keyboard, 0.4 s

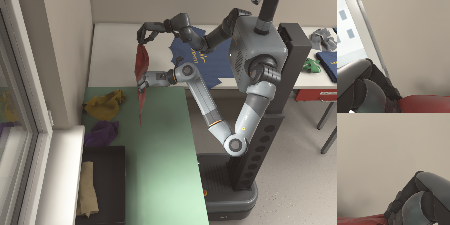R -60 928 1366, -53 83 -16, -85 -52 9, 0, tips 13 41 123, 23 44 123, 6 54 125, -13 48 121. L -40 958 1082, -52 83 22, 84 44 31, 0, tips 15 -40 123, 24 -49 124, 6 -49 125, -13 -48 121. Base. Camera 2133, 6 72 70, 100 -8 0

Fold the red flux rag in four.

R> f3 k1 L> r2 w1
